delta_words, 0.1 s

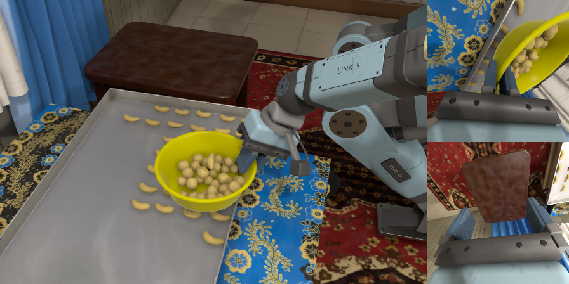R 58 350 1129, 0 100 0, -29 0 -96, 94. L 62 579 587, -47 88 -9, -86 -47 -16, 10. Camera 683, 0 67 75, 100 0 0

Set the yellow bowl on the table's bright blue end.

R right 0 L right 46 up 2 near 13 tipaway 0 close 4
